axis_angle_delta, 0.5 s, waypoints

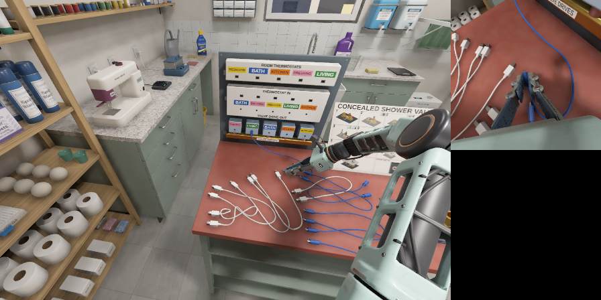R 636 -40 23, 21 60 -77, 95 -33 0, 13. Base. Camera 3 149 637, 76 13 -64, 17 -99 0

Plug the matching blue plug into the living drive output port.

position: 3.7 1.5 11.7; rotation: 0.05 0.29 -0.96 30.0; gripper: 0.7
base: 0.0 0.0 0.0
